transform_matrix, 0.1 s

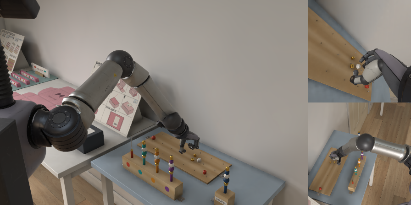R 470 -474 48, 0 1 -100, 67 -74 -1, 18, tips 13 18 90, 14 61 92, 5 36 62, -8 34 55. Base. Camera -625 -527 764, 90 16 -41, 17 -99 -1
matrix: 0.738 0.674 -0.002 0.470 0.674 -0.738 0.007 -0.474 0.003 -0.007 -1.000 0.048; gripper: 0.018; thumb: 0.013 0.018 0.090; index: 0.014 0.061 0.092; middle: 0.005 0.036 0.062; ring: -0.008 0.034 0.055
base: 0.000 0.000 0.000

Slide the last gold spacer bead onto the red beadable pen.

matrix: 0.753 0.658 -0.005 0.477 0.658 -0.753 0.003 -0.490 -0.002 -0.006 -1.000 0.030
